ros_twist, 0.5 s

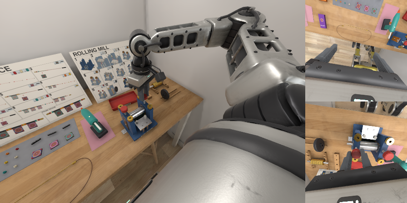R 375 -233 162, 0 0 -100, -34 94 0, 26. L 342 207 352, 0 0 -100, 0 -100 0, 110. Base. Head -40 46. Camera 102 -52 465, 53 -45 -72, -64 -77 0

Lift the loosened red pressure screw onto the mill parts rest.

right_twist: {linear: {x: 0.000, y: 0.000, z: 0.001}, angular: {x: 0.00, y: 0.00, z: 0.27}}
right_gripper: {position: 0.000}
left_twist: {linear: {x: 0.000, y: 0.000, z: 0.000}, angular: {x: 0.00, y: 0.00, z: 0.00}}
left_gripper: {position: 0.110}
cmd_vel: {linear: {x: 0.000, y: 0.000}, angular: {z: 0.000}}
head: {pan: 0.00, tilt: 0.00}
